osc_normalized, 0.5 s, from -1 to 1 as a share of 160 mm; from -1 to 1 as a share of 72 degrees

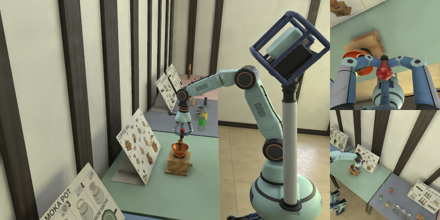R 466 -54 175, 0 0 -100, -62 -78 0, 15, tips 0 -17 131, 13 7 132, -13 7 131. Base. Camera 74 1262 855, 33 -87 -36, -93 -37 3

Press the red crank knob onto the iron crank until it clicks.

[0.000, 0.000, -0.059, 0.000, 0.000, 0.000, 0.99, 0.000, 0.000, 0.000, 0.000, 0.000, 0.000, 0.000, 0.000, 0.000, 0.000, 0.000, 0.000]
